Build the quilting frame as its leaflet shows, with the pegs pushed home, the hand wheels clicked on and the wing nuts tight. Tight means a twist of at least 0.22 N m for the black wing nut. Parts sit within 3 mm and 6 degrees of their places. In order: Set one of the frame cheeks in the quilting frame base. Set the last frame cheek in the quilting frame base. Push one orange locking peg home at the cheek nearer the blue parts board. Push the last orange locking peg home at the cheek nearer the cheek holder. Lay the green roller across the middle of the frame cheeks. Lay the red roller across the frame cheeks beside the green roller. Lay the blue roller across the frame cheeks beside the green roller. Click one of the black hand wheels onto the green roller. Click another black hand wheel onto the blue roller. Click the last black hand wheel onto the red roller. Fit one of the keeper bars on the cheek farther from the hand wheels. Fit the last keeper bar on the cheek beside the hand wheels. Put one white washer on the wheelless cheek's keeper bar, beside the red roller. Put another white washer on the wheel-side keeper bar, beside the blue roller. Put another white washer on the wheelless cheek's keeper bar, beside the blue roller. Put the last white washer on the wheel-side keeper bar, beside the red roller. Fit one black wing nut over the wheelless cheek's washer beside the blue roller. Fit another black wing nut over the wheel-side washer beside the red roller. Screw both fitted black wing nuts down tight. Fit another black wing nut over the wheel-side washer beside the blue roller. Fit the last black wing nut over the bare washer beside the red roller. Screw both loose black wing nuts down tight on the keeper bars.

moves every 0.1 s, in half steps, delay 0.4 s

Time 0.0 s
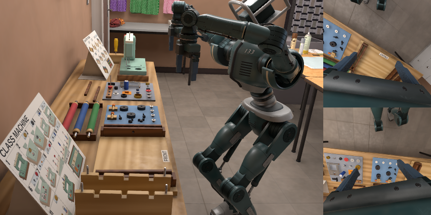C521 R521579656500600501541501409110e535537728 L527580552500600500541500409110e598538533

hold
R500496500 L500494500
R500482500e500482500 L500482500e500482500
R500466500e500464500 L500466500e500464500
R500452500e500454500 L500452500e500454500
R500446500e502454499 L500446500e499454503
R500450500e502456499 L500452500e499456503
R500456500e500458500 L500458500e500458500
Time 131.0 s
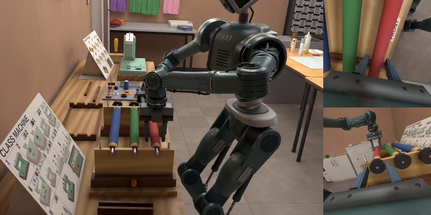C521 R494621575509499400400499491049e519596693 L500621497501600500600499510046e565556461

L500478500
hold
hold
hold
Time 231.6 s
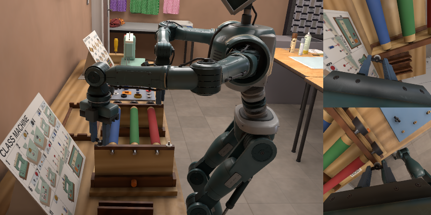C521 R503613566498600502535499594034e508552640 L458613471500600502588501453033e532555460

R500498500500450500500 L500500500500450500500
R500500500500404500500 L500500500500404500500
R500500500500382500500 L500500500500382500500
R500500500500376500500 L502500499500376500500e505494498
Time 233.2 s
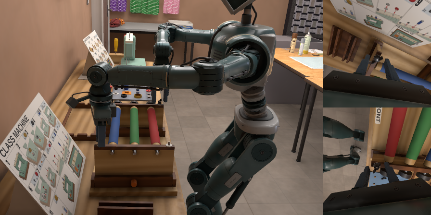C521 R502613566499600500415499447042e508554641 L458613471499600501460499592042e533554459

L500500500500496500494
R500500500500500500494
hold
R500500500502508499500 L500500500500508500500
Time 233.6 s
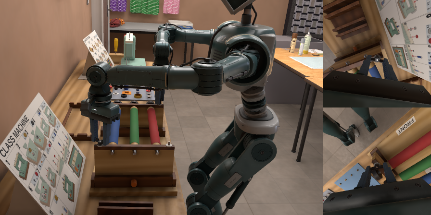C521 R502613566500600500465500406034e508555641 L458613472499600501412499548033e532554459

R500500500502550499500 L500500500500550500500e498494501
R500500500500596500500 L500500500500596500500
R500500500500618500500 L500500500498618501500
R500500500500622500500 L500500500499622503500
R500500500500624500500 L501500497501624502500
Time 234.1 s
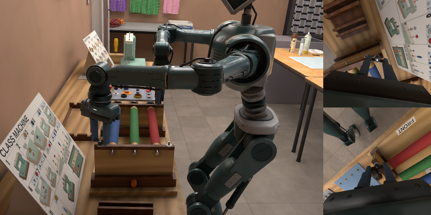C521 R502613566500600500460500408033e508555641 L458613472499600501415499553033e532554459

R500500500500624500500 L499500498501624502500
R500500500500624500500 L499500498501624502500e503496501
R500500500500626500500e501490502 L499500498501624502500
R500500500500626500500 L499500498501624502500
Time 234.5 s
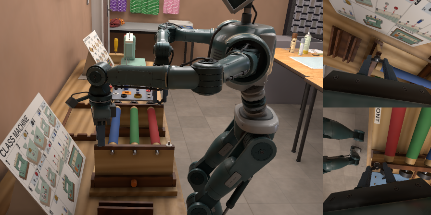C521 R502614567499600500405499469033e508554641 L458613472499600501483499599033e533554459

R499500498500622500500 L497500499501624502500
R499500498500624500500 L497500499501624502500
R498500501498624501500 L498500501501622502500
R498500501498624501500 L498500501501624502500e503496501
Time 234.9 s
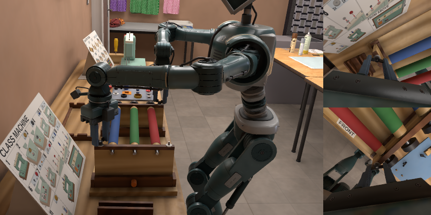C521 R503614567499600500417499555033e508553641 L458613471499600502566499575033e532554459

R498500501498616501500 L498500501501618502500
R497500499500574500500 L498500501501574502500
R498500501500528500500 L500500500501528502500
hold
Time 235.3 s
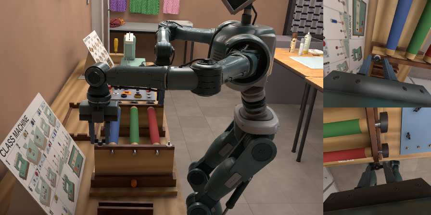C521 R503614566498600501491499600033e508552640 L458613471500600502600500494033e532555460

R498500501
hold
hold
R498500501500500500510 L500500500501500502510
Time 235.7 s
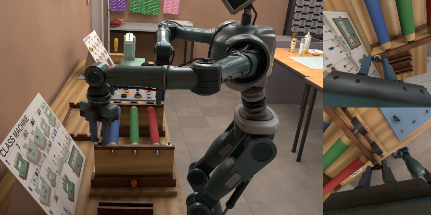C521 R503614566499600501535499594033e508551640 L458613471500600502588500452033e532554460

R498500501500500500509 L500500500501500502508
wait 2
R502500499500492500500 L500500500500492500500
R500500500500450500500 L500500500500450500500
R500500500500404500500 L500500500500404500500
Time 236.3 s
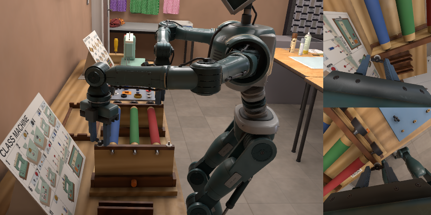C521 R502614566499600501535499594042e508551640 L458613471500600502588501452043e532554460

R501500502500382500500 L500500500502382499500
R500500500500376500500 L500500500501376497500
R500500500500376500500 L502500499501378497500e500496500
R500500500500376500500 L503500501499376498500
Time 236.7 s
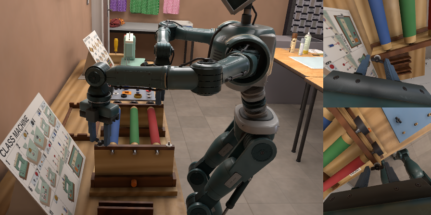C521 R503614566499600501521499598042e508551640 L458613471500600502594501465041e532555460

R500500500500378500500 L501500502500376500500
R498500501500376500500 L501500502500376500500
R497500499500376500500 L500500500500376500500e500494500
R500500500500376500500 L501500502499378498500
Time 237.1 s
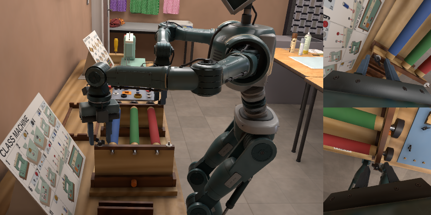C521 R503614566499600501438499579042e508552641 L458613471499600502587499550041e532555459

R502500499500376500500 L499500503499376498500
R500502500500376500500 L501502502502376499500
R499500498500376500500 L500500500500376500500
R499500498500384500488 L500500500499382498489
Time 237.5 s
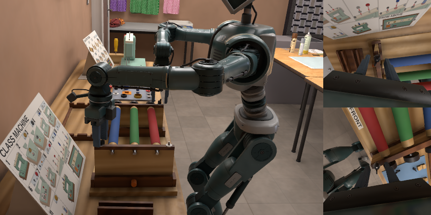C521 R502614567499600500400499501042e508553641 L458613471499600501515499599041e533554459

R500500500500426500500 L498500501500426500500
R500500500500472500500 L498500501500472500500e501494502
R500500500 L500500500500496500494
R500500500502500499494
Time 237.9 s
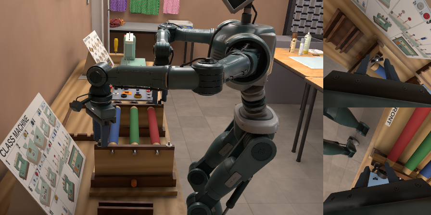C521 R502614566500600500437500422042e508554641 L458613472499600501432499574041e533554459

hold
R500500500500508500500 L500500500500508500500
R501500502500550500500 L500500500500550500500
R501500502500596500500 L500500500501596502500
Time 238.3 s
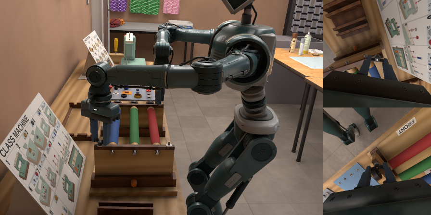C521 R502614566500600500466500406033e508554641 L458613472499600500412499547033e532554460

R500500500500618500500 L499500498501618502500
R500500500499622498500 L499500498501622502500
R500500500499624498500 L499500498501624502500e500496500
R500500500500624500500 L499500498501622502500
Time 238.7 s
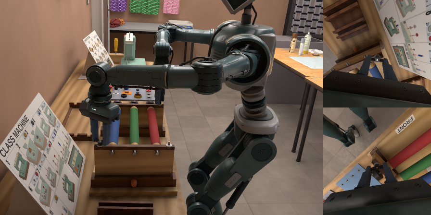C521 R502614566500600500453500412033e508554641 L458613472499600500420499560033e532554460

R500500500500622500500 L497500499501622502500
R500500500500622500500 L498500501501624502500
R500500500500624500500 L498500501501624502500
R500500500500626500500 L498500501501624502500
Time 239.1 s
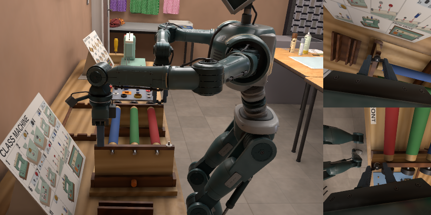C521 R502614566499600500402499480033e508554641 L458613471499600501495499600033e533554459

R500500500500624500500 L498500501501624502500
R500500500498624501500 L498500501501624502500e499494503
R500500500500622500500 L498500501501622502500
R500500500500616500500 L498500501501616502500
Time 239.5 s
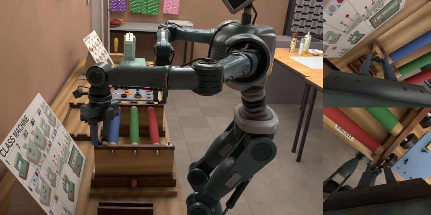C521 R503614566499600501423499564033e508553641 L458613471499600502575500567033e533554459

R500500500500574500500 L498500501500574500500
R500500500500528500510 L500500500500530500510
R500500500500506500509 L500500500501506502509
hold
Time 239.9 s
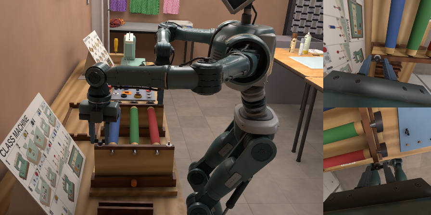C521 R503614566499600501502499600033e508552641 L458613471500600502599501483033e532554460

hold
R500500500500490500500 L500500500500490500500
R500500500500448500500 L500500500500450500500
R500500500500404500500 L502500499501404497500
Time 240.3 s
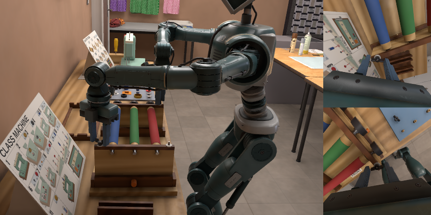C521 R503614566499600501535499594042e508552640 L457613471500600502588501452042e532554460

R500500500500382500500 L502500499501382497500
R498500501500376500500 L501500502500376500500
R498500501500376500500 L501500502500376500500e504494498
R500500500500378500500 L502500499499376498500
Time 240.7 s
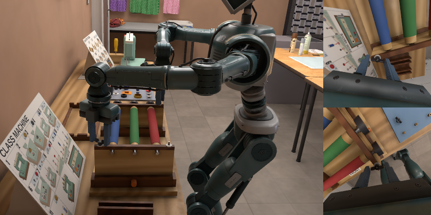C521 R503614566499600501521499598042e508552640 L458613471499600502594501465042e532555460

R500500500500376500500 L500500500499376498500
R500500500500376500500 L501502502500376500500
R500500500500376500500 L501500502500376500500
R500500500500376500500 L500500500502376499500
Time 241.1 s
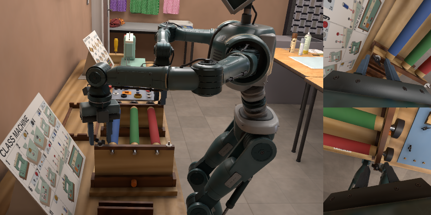C521 R502614567499600501438499579042e508553641 L458613471499600502587500549042e533554459

R500500500500376500500 L500500500502376499500e499492503
R500500500500376500500e500500500 L501500502499376498500
R500500500500376500500 L499498503499376498500
R499500498500384500488 L499500503500384500488
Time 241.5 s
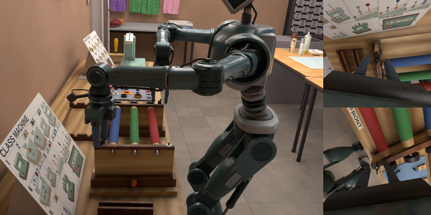C521 R502614566499600500400499501042e508554641 L458614471499600501515499599042e533554459

R500502500500424500500 L500502500500426500500
L500500500500472500500
R500500500500496500494 L500500500500494500494
hold
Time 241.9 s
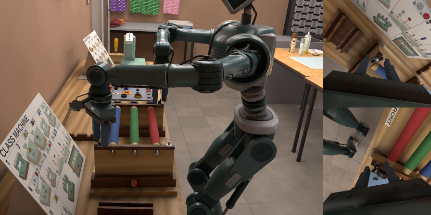C521 R502613567500600500437500423042e508554641 L458613472499600501432499574042e532553460

hold
R500500500500508500500 L500500500500510500500
R500500500500550500500 L500500500500550500500
R500500500500596500500 L501500497500596500500
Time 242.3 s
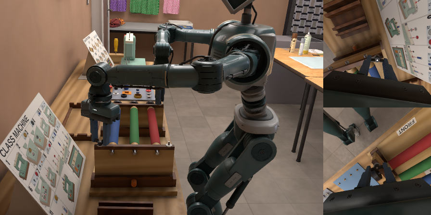C521 R502614566500600500466500406033e508554641 L458614472499600500412499547033e532553460

R500500500500618500500 L501500497500618500500
R500500500500622500500 L499500498500622500500
R501500502500622500500 L499500498501622502500
R501500502500624500500 L499500498499624503500
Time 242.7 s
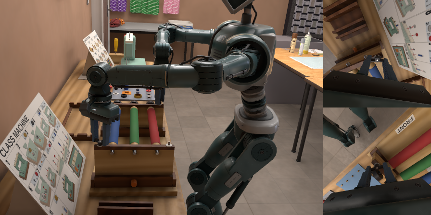C521 R502614566500600500453500412033e508554641 L458614472499600500420499560033e532553459

R500500500500626500500 L499500498499626503500
R500500500500626500500 L499500498499626503500
R500500500500622500500 L497500499501622502500
R500500500500622500500 L498500501501622502500e499494503
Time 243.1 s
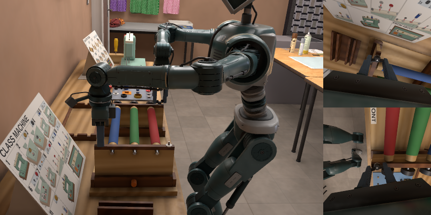C521 R502614566499600500402499479033e508554641 L458614471499600501493499600033e533554459

R500500500500624500500 L498500501499624503500
R500500500500624500500e501486497 L498500501501624502500
R500500500500624500500 L498500501501626502500
R500500500500616500500 L498500501501616502500
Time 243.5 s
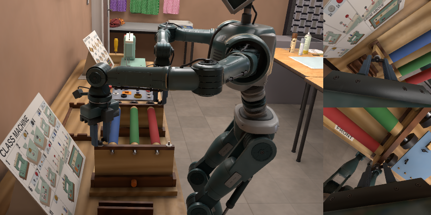C521 R503614566499600500423499564033e508553641 L458614471499600502575499567033e533555459

R500500500500576500500 L498500501501576502500
R500500500500530500500
hold
L500500500501500502500
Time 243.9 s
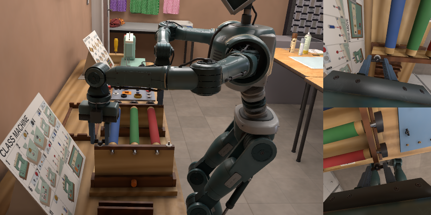C521 R503614566499600501502499600033e508551640 L458614471500600502599500484033e532555460

hold
hold
hold
R500500500500500500510 L500500500501500502510
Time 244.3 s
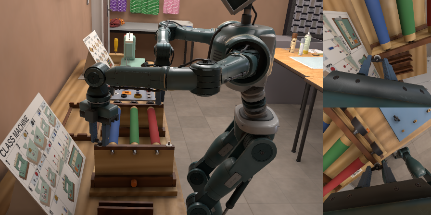C521 R503614566499600501535499594033e508551640 L458614471500600502588501452033e532555460

R500500500500500500508 L500500500501500502509
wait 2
R500500500500492500500 L500500500500492500500
R500500500500454500500 L500500500500452500500e498492501
R500500500500412500500 L500500500500410500500
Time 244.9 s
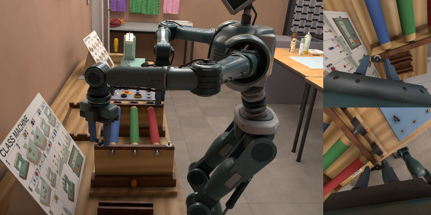C521 R503614566499600501535499594041e508551640 L458614471500600502588501452042e532555460

R500500500500390500500 L501500502502388499500
R501500502500386500500 L502500499501384497500
R501500502498386501500 L502500499499384498500
R498500501498386501500 L501500502499384498500
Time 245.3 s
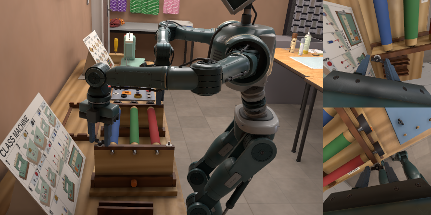C521 R503614566499600501514499599041e508551640 L458614471500600502596501473042e532555460

R498500501500386500500 L501500502500382500500
R499500498500388500500 L500500500500384500500e500496500
R499500498500386500500 L500500500500384500500
R500500500500386500500 L501498502500382500500
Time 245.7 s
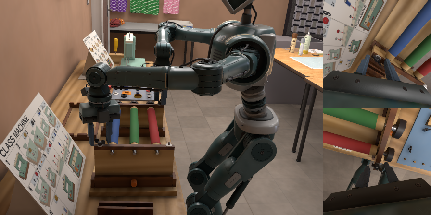C521 R503614567499600500436499577041e508552641 L458614471499600502584500554042e532555459

R500500500500388500500 L501500502502384499500
R500500500500386500500 L500500500501384497500
R500500500500384500500 L500500500499382498500e497492503
R500500500500386500500 L499500503499382498500
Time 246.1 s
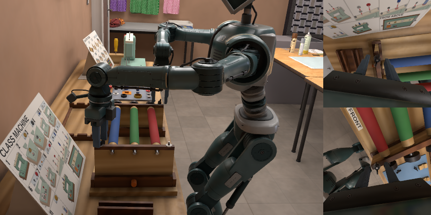C521 R502614567499600500400499505041e508553641 L458614471498600501515499599042e533554459

R500500500500386500500 L499498503500384500500
R499500498500394500489 L498500501500392500488
R499500498500434500500 L500500500500430500500
R500500500500474500500 L500500500
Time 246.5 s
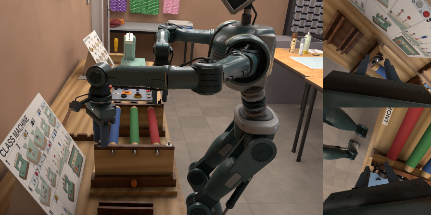C521 R502614567500600500429500430041e508554641 L458614471499600500435499576042e533554459

R500500500500496500494 L500500500500496500494
hold
hold
R500500500500508500500 L500500500502508499500
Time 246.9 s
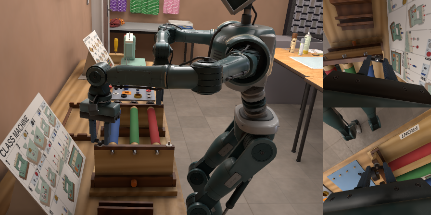C521 R502614566501600501481501402033e508555641 L458614472499600500403499524033e532554460

R500500500500550500500 L500500500500550500500
R500500500500596500500 L502500499500596500500
R500500500500618500500 L502500499500620500500
R500500500500622500500 L502500499500622500500e502498499
R501500502500624500500 L499500498501624502500
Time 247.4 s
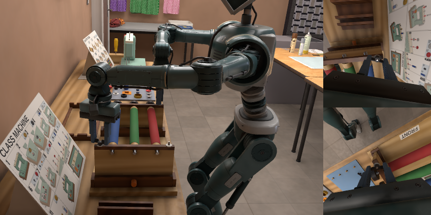C521 R502614566500600501480501402033e508555641 L458614472499600500403499525033e532554460

R500500500500626500500 L499500498501626502500
R500500500500624500500 L499500498499624503500
R500500500500624500500 L499500498499622503500e500496500
R500500500500624500500 L499500498501624502500
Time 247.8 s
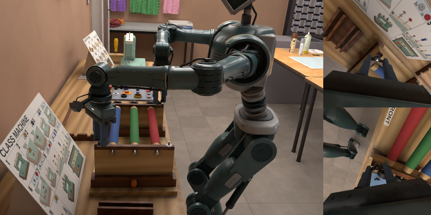C521 R502614566500600500418500443033e508554641 L458614472499600501448499586033e533554459

R500500500500624500500 L499500498501626502500
R500500500500622500500 L498500501501622502500
R500500500500624500500 L498500501501622502500
R500500500500624500500 L498500501501622502500
